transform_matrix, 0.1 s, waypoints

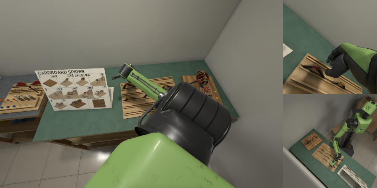R 486 -414 117, -8 -8 -99, 71 -71 0, 20, tips 15 30 124, 23 64 126, 6 64 125, -10 40 66. Base. Head -52 58. Camera 93 -54 754, 33 -42 -85, -79 -62 0
matrix: 0.703 0.707 -0.076 0.486 0.703 -0.707 -0.077 -0.414 -0.108 0.001 -0.994 0.117; gripper: 0.020; thumb: 0.015 0.030 0.124; index: 0.023 0.064 0.126; middle: 0.006 0.064 0.125; ring: -0.010 0.040 0.066
base: 0.000 0.000 0.000
head: -0.907 1.011

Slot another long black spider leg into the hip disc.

matrix: 0.687 0.726 -0.041 0.494 0.724 -0.688 -0.055 -0.399 -0.068 0.008 -0.998 0.117; gripper: 0.021; middle: 0.006 0.065 0.125
head: -0.906 1.012
